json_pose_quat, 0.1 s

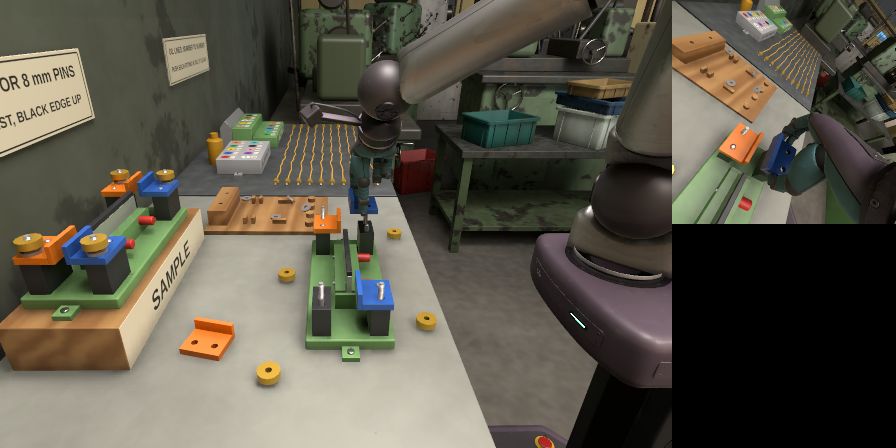R 438 -158 119, 0 -1 -100, 1 -100 1, 52, tips 15 12 124, 23 79 125, 6 79 125, -10 43 56, -22 42 51. Base. Camera 502 531 408, -3 -90 -44, -100 2 1
{"arm": {"position": [0.438, -0.158, 0.119], "rotation": [0.004, 1.000, 0.005, 0.002], "gripper": 0.052, "thumb": [0.015, 0.012, 0.124], "index": [0.023, 0.079, 0.125], "middle": [0.006, 0.079, 0.125], "ring": [-0.010, 0.043, 0.056], "little": [-0.022, 0.042, 0.051]}, "base": [0.000, 0.000, 0.000]}

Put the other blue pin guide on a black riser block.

{"arm": {"position": [0.438, -0.157, 0.117], "rotation": [0.000, 1.000, -0.003, 0.001], "gripper": 0.038, "thumb": [0.017, 0.037, 0.120], "index": [0.022, 0.067, 0.123], "middle": [0.006, 0.068, 0.123], "little": [-0.021, 0.041, 0.052]}}
